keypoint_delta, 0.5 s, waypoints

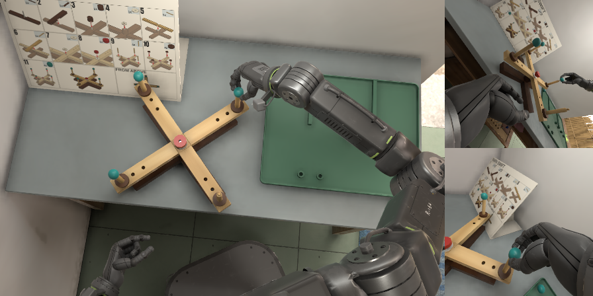R 39 949 378, -31 94 -16, -48 -1 88, 16, tips 13 25 105, 21 54 106, 5 53 105, -8 36 47, -19 35 42. L -175 1023 33, 91 -1 41, 37 -41 -83, 8, tips 12 -25 105, 13 -54 106, 6 -37 62, -8 -33 55, -18 -33 50. Base. Camera 1130, 0 97 25, 100 0 0

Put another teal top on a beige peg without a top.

R501508500492500513507500487t502514496i498491497m500495498r500499501l500500500 L500500500501498496498502504t500500500i499500500m500500500r500500500l500500500 B500500500
